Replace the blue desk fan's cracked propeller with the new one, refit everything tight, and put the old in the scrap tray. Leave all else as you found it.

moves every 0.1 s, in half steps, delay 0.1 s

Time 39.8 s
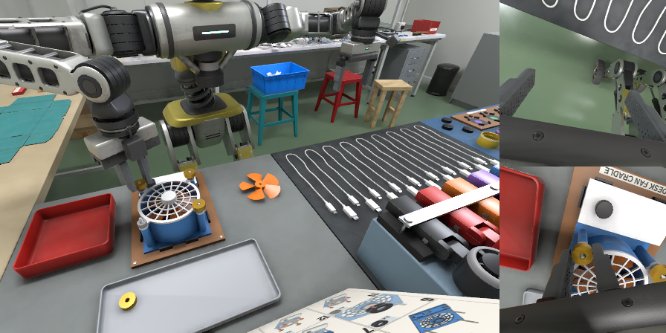C537 R442584347500600500555500584024e372520362 L580564441500600500412500453110e582530510

R499500503500384500500
R498500501502382499500
R498500501502382499500e501496502
R498500501501384502500
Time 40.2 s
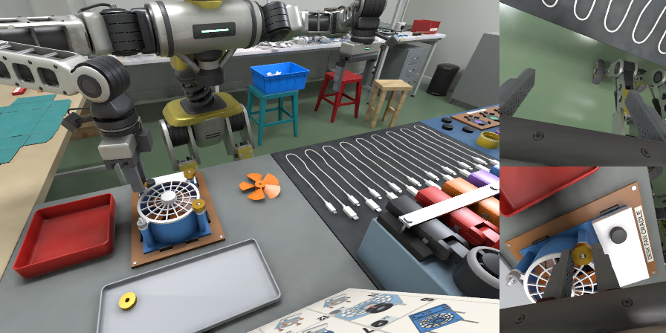C537 R442584347500600500472500596024e372520362 L580565441500600500412500453110e582529511

R498500501501384502500
R498500501501384502500
R498500501503384501500
R500500500503382501500e504492498
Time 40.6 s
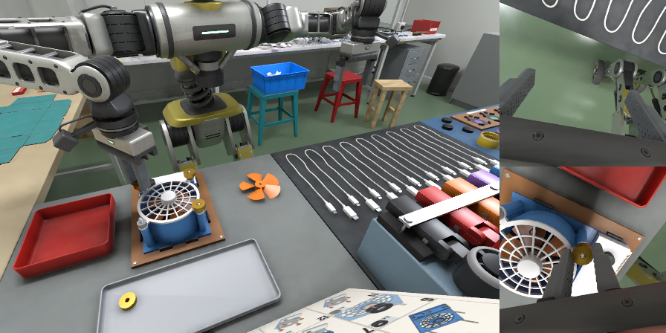C537 R442584347500600499409500542024e372520362 L580564441500600500412500453110e582530510

R500500500501382502500
R500500500500384500500
R500500500500384500500
R500500500500390500500
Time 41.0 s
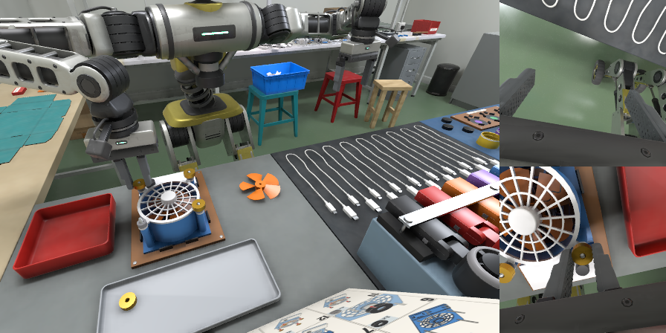C537 R442584347500600500409500459024e372519362 L580564441500600500412500453110e582530510

R500500500500430500500
R500500500500474500500
hold
hold
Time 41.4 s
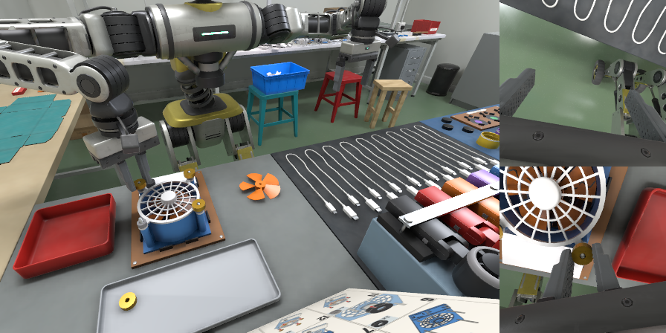C537 R442584347500600500434500425024e372520362 L580564441500600500412500453110e582530510

R500500500500512500514
R500500500500530500507
R500500500500564500500e504494498
R500500500500598500500
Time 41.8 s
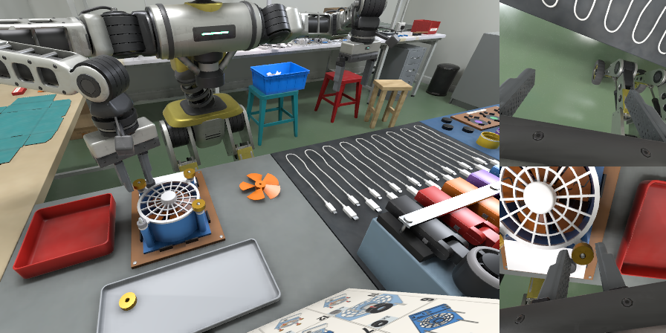C537 R442584347500600500423500436031e372520362 L580564441500600500412500453110e582530510

R502500499500614500500
R500500500500616500500
R500500500500616500500
R500500500498616501500e500496500
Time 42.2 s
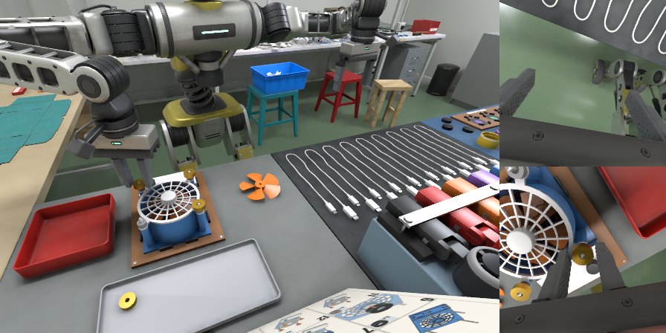C537 R442584347500600500403500524031e372520362 L580564441500600500412500453110e582530511

R500500500500616500500
R500498500500616500500
R500500500500618500500
R500500500498618501500e502496499
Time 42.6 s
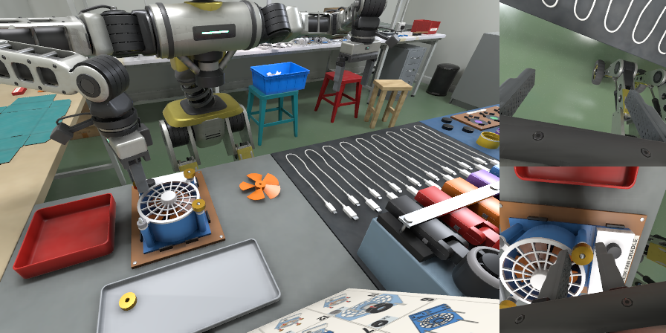C537 R442584347500600500445500584031e372520362 L580564441500600500412500453110e582530510

R500500500498616501500
R500500500500616500500
R500500500500618500500
R500500500500618500500e498498501
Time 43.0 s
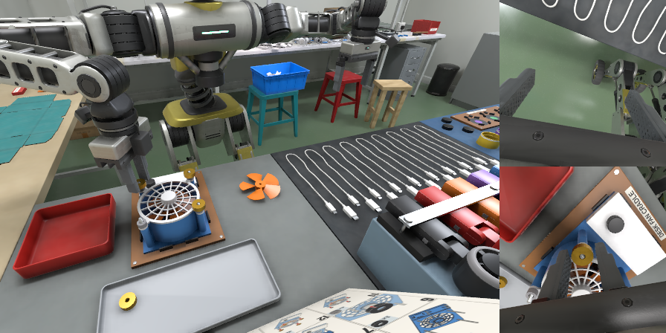C537 R442584347500600500538500592031e372520362 L580564441500600500412500453110e582530510

R500500500498616501500
R500500500498616501500
R501500502500616500500
R500500500500616500500e498498501
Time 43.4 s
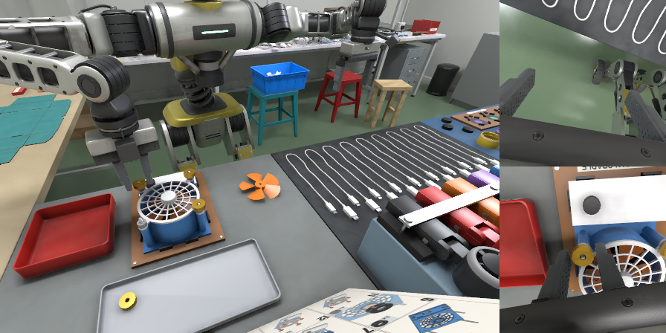C537 R442584347500600500595500531031e372520362 L580564441500600500412500453110e582530511

R500500500500618500500
R500500500498618501500
R500500500498616501500
R500500500500616500500e504494500
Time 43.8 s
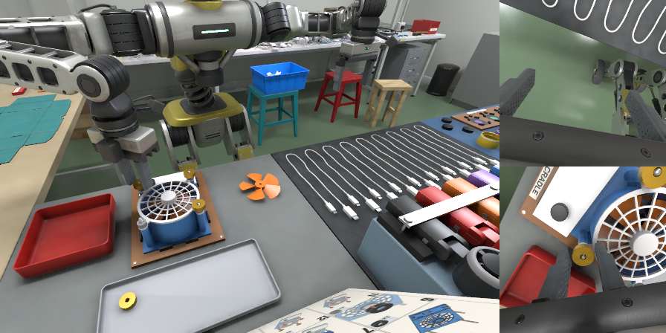C537 R442584347500600500591500458031e372520362 L580564441500600500412500453110e582530511

R500500500500616500500
R500498500500610500500
R500500500500570500500
hold
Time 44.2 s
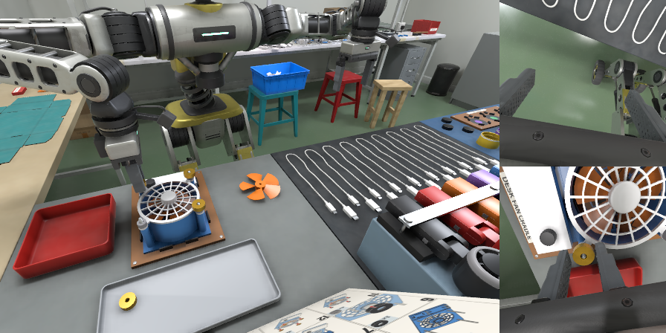C537 R442583347500600500533500405031e372520362 L580564441500600500412500453110e582531510

hold
R500500500500500500500
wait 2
R500500500500488500469
R500500500500470500500
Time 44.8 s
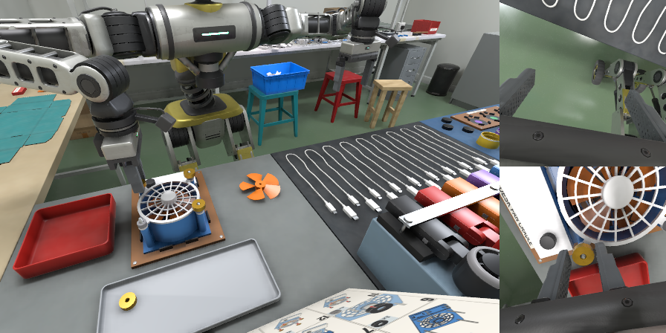C537 R442584347500600500529500404031e372520362 L580564441500600500412500453110e582531510

R500500500500436500500
R500500500500404500500
R500500500501386502500e499494498
R500500500501382502500
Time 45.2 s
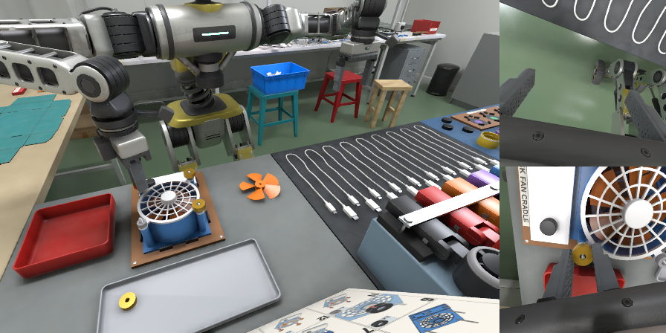C537 R442584347500600500574500433023e372520362 L580564441500600500412500453110e582531510

R500500500502382499500
R500500500502384499500
R500500500500384500500
R500500500500384500500e500496500
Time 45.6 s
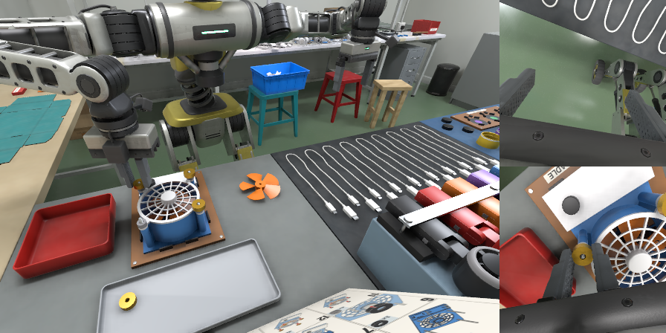C537 R442584347500600500597500523023e372520362 L580564441500600500412500453110e582530511

R500500500500382500500
R500500500500382500500
R501500502500384500500
R501500502502384499500e500496500
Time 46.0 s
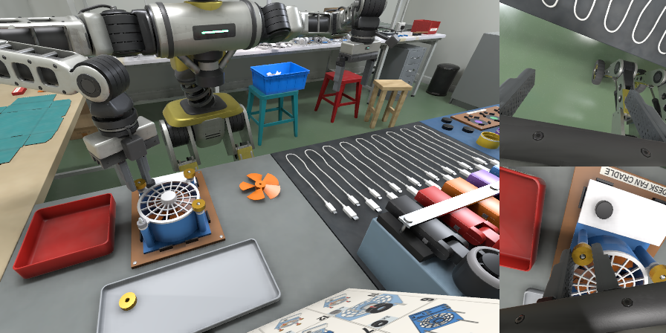C537 R442584347500600500555500584023e372520362 L580564441500600500412500453110e582530511

R500500500502382499500
R500500500500382500500
R501500502500384500500
R501500502500384500500
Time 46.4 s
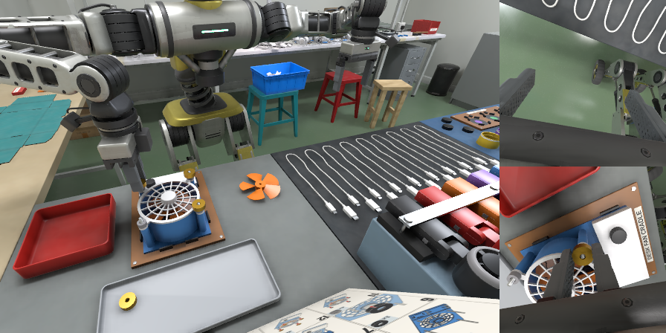C537 R442584347500600500472500596023e372520362 L580564441500600500412500453110e582529511

R501500502502382499500e504494500
R501500502503382501500
R500500500501384502500
R498500501500384500500
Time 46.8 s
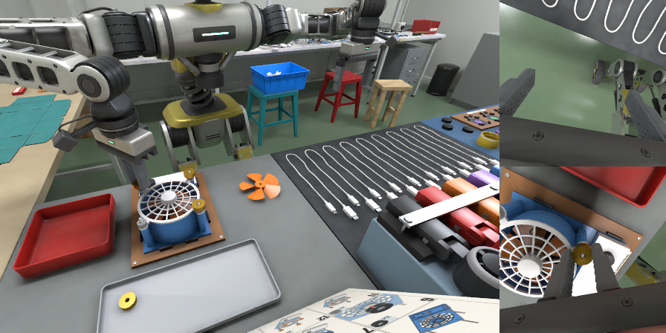C537 R442584347500600500409500542022e372519362 L580564441500600500412500453110e582531510

R500500500502384499500
R500500500502382499500e500496500
R500500500500382500500
R500500500500390500500
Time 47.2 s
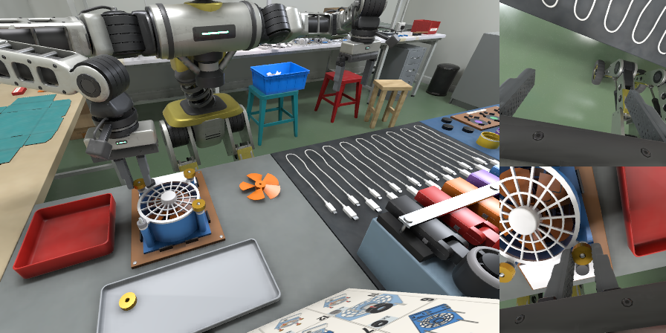C537 R442584347500600500409500458022e372520362 L580564441500600500412500453110e582530510

R500500500500432500500
R500500500500474500500
hold
hold
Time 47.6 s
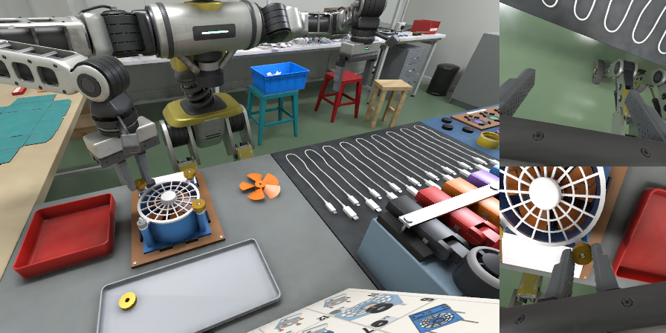C537 R442584347500600500434500425022e372520362 L580564441500600500412500453110e582530510

R500500500500512500514
R500500500500530500509
R500500500500566500500
R500500500500598500500e498496501
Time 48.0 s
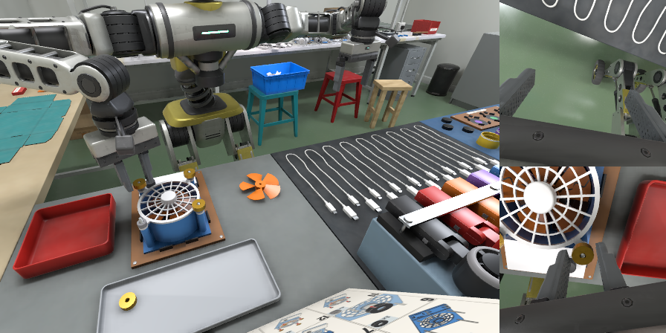C537 R442584347500600500423500436031e372520362 L580564441500600500412500453110e582530510

R500500500500612500500
R502498499500616500500
R500500500500618500500
R500500500498618501500e500496500
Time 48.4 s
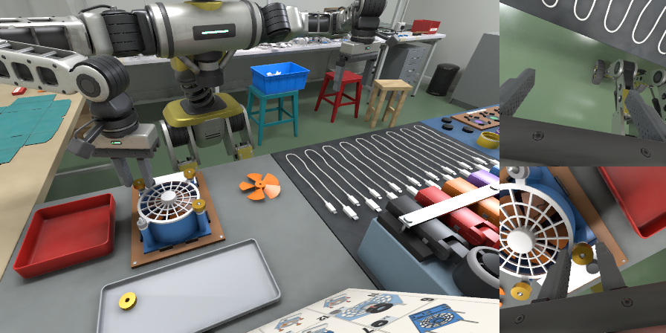C537 R442583347500600500401500513031e372520362 L580564441500600500412500453110e582530510

R500500500498616501500
R500500500498616501500
R500502500500616500500
R500500500500616500500e498498501
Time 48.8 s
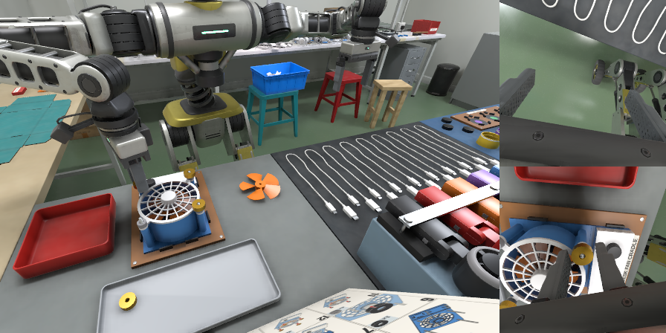C537 R442584347499600500445500584031e372520362 L580564441500600500412500453110e582530511

R500498500500618500500
R500498500498618501500
R500502500498616501500
R500500500498616501500e500496500
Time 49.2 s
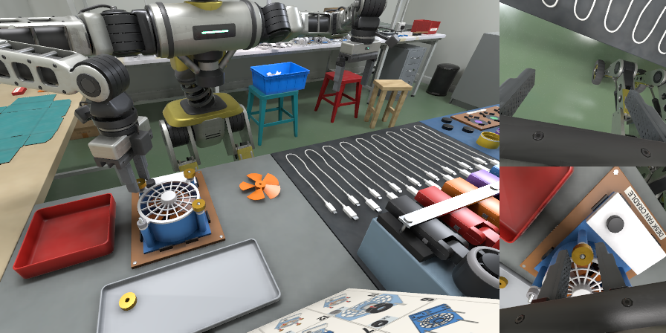C537 R442583347500600500528500596031e372520362 L580564441500600500412500453110e582530511

R500500500500616500500
R500500500499616498500
R500502500500618500500
R500500500498618501500e502496499
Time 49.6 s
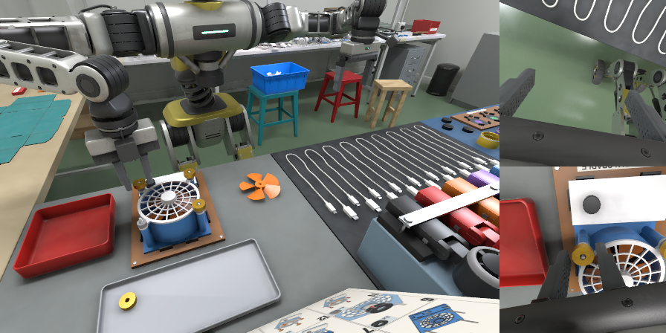C537 R442584347500600500591500541031e372520362 L580564441500600500412500453110e582530511

R500500500498616501500
R500498500500616500500
R500500500500618500500
R500500500500618500500
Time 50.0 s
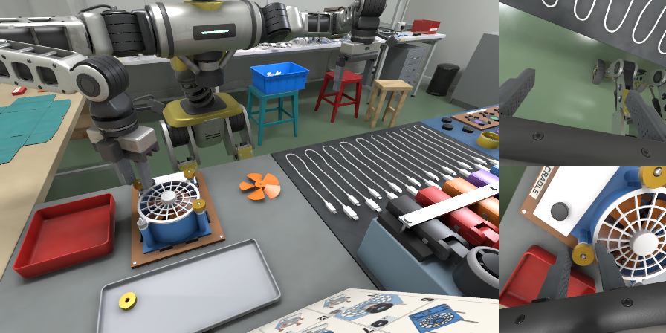C537 R442583347500600500591500458031e372520362 L580564441500600500412500453110e582530511

R500500500500616500500e500496500
R500500500500608500500
R500500500500568500500
R500502500501526502500
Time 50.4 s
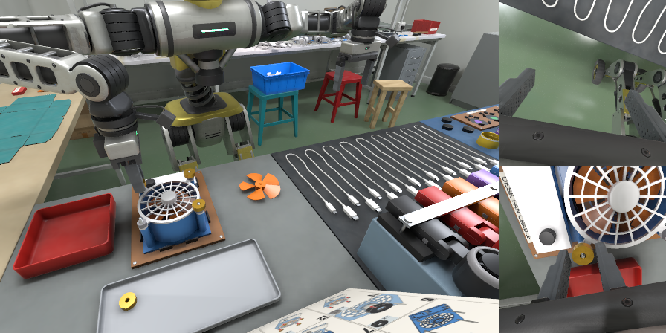C537 R442583347500600500533500406031e372519362 L580564441500600500412500453110e582529511

R500500500
hold
R500500500499498498469
R500500500499488498500
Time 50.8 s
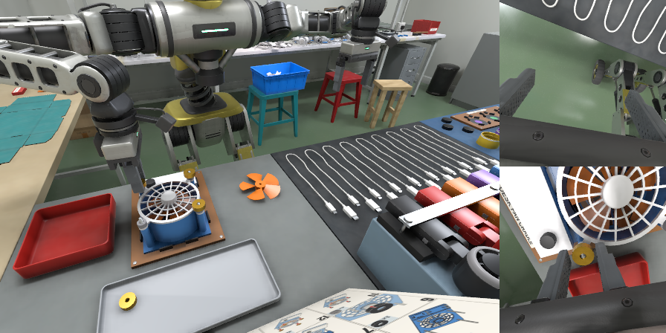C537 R442584347500600500528500404029e372520362 L580564441500600500412500453110e582529511

R501500502500470500500
R501500502500436500500
R501500502500402500500
R501500502500386500500e498498501
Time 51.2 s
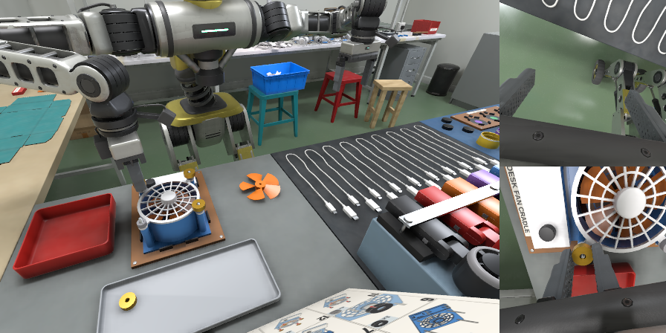C537 R442584347500600500558500419023e372520362 L580564441500600500412500453110e582529511

R501500502502384499500
R500500500502384499500
R498500501500384500500e501496502
R498500501500382500500
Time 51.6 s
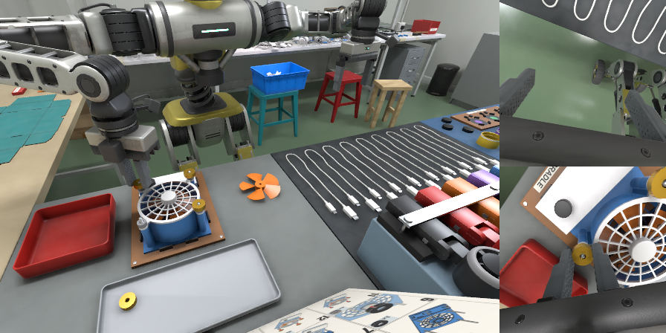C537 R442583347500600500600500491023e372520362 L580564441500600500412500453110e582529511

R500500500500382500500
R500500500502384499500
R500500500502384499500
R498500501500382500500e503496501
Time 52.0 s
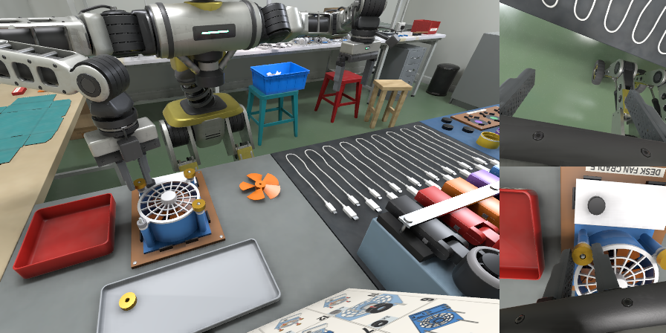C537 R442583347500600500564500577023e372520362 L580564441500600500412500453110e582530510

R498500501500382500500
R498500501502384499500
R500500500503384501500
R500500500501384502500
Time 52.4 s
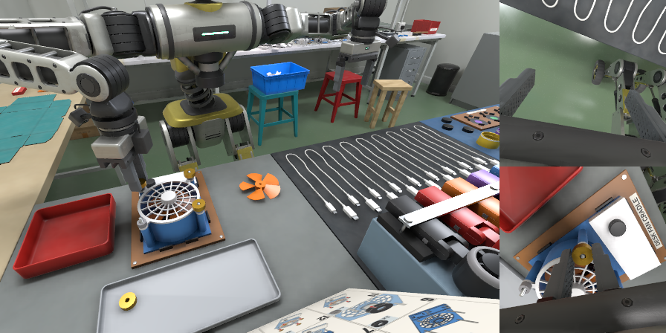C537 R442583347500600500494500600023e372520362 L580564441500600500412500453110e582530510

R500500500500382500500e500494500
R498500501502382499500
R498500501502384499500
R500500500500384500500
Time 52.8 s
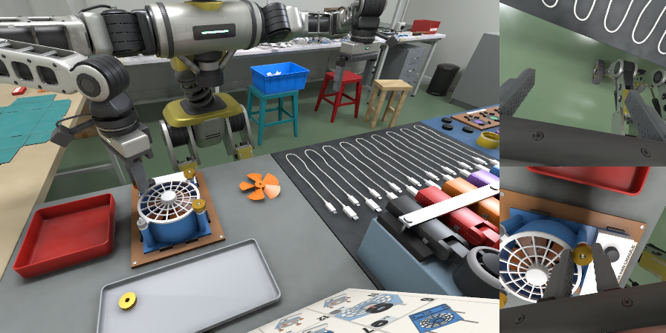C537 R442583347500600500420500560023e372519362 L580564441500600500412500453110e582530510

R500500500500384500500
R500500500500382500500e500498500
R500500500501382502500
R500500500501384502500
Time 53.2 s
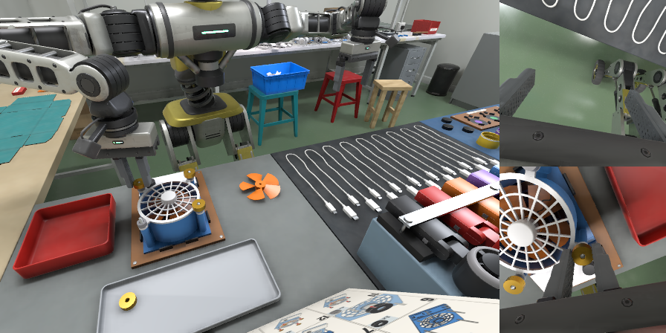C537 R442583347500600500402500478023e372520362 L580564441500600500412500453110e582530511

R500500500500392500500
R500500500500430500500
hold
R500500500500496500500
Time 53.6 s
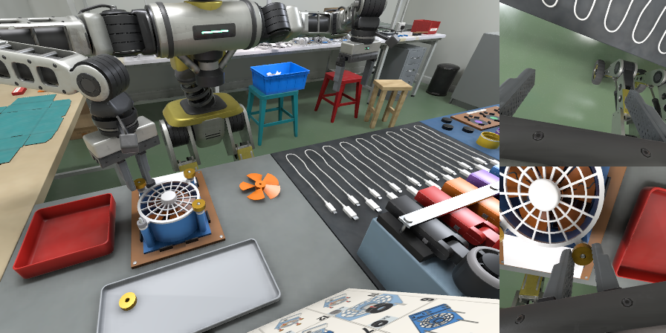C537 R442583347500600500433500425023e372520362 L580564441500600500412500453110e582530511

hold
R500500500500502500514
R500500500500512500508e500494500
R500500500500528500500
R500500500500564500500
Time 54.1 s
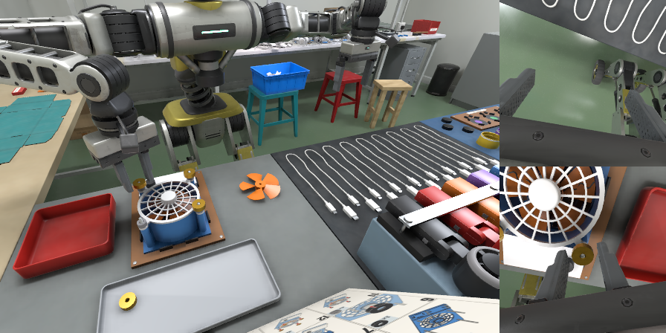C537 R442583347500600500431500427031e372520362 L580564441500600500412500453110e582530511

R500500500500596500500
R500500500500612500500e498498501
R500500500500616500500
R500500500500618500500
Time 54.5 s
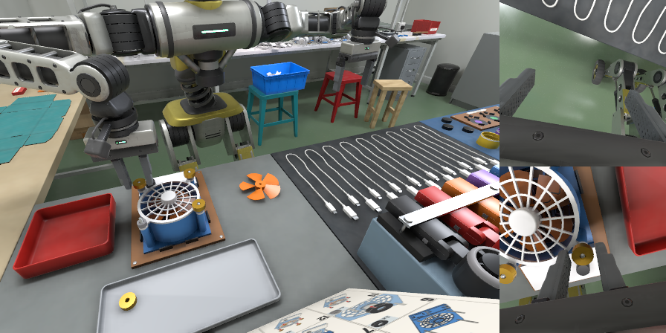C537 R442583347500600500402500481031e372520362 L580564441500600500412500453110e582529511

R500500500500618500500
R500500500498616501500e498498501
R500500500498616501500
R501500502500616500500
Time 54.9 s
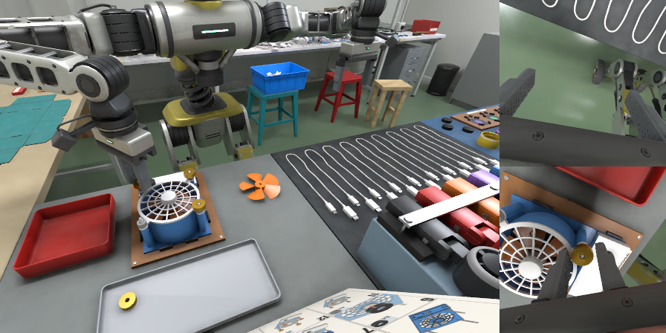C537 R442583347500600500422500562031e372520362 L580565441500600500412500453110e582530511

R500500500500618500500e500496500
R500500500500618500500
R500498500500616500500
R498500501500616500500
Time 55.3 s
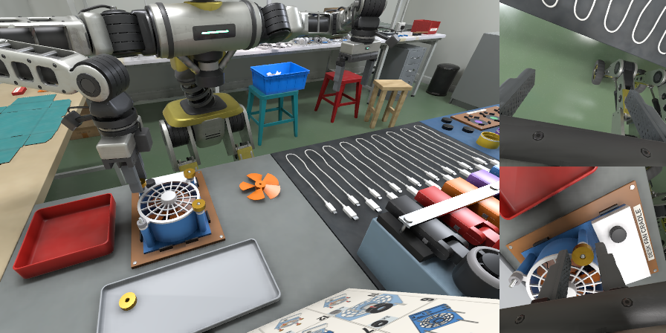C537 R442583347500600500496500600031e372519362 L580564441500600500412500453110e582530510

R500500500498618501500e500496500
R500500500498618501500
R502500499500616500500
R500500500500616500500
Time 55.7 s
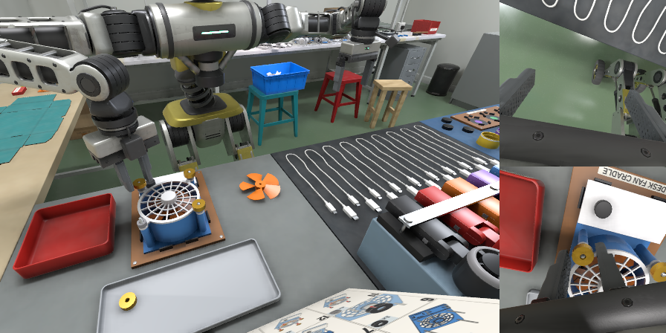C537 R442583347500600500580500560031e372520362 L580564441500600500412500453110e582530510

R500500500500616500500
R500500500498616501500e500496500
R500500500498618501500
R500500500500618500500
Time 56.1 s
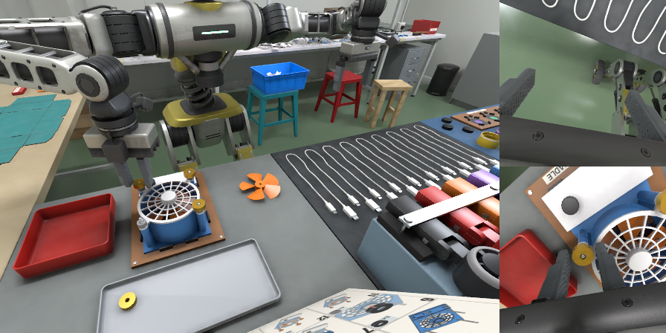C537 R442583347500600500598500478031e372519362 L580564441500600500412500453110e582530510

R500500500500616500500
R500500500500616500500e500498500
R500500500500608500500
R500500500500570500500
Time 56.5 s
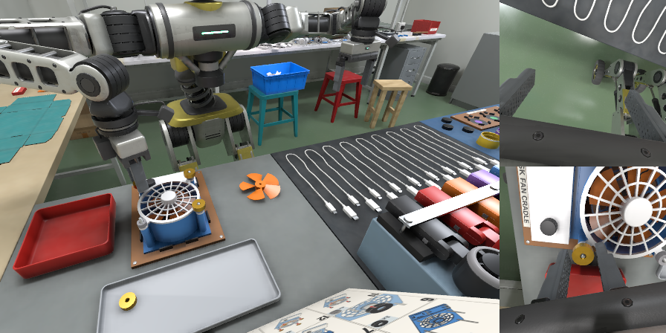C537 R442583347500600500556500417031e372520362 L580564441500600500412500453110e582530510

hold
hold
hold
R500500500500488500469
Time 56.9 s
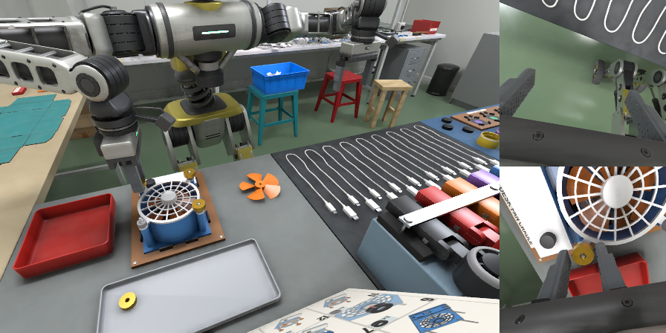C537 R442583347500600500528500404031e372520362 L580564441500600500412500453110e582530510

R500500500500470500500
R500500500500436500500
R501500502500404500500e500496500
R501500502500386500500
